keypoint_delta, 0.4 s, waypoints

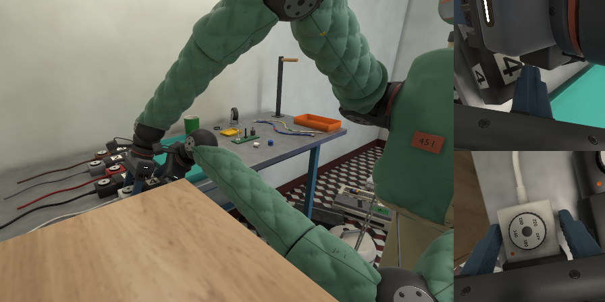R -302 395 624, -36 90 -25, -58 0 82, 67. L -224 357 677, -72 58 37, 4 -50 87, 0. Camera 424, -1 39 92, 100 3 0

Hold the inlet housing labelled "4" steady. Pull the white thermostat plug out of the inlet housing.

R501507500485499520514499480 L499515499502500505502504497
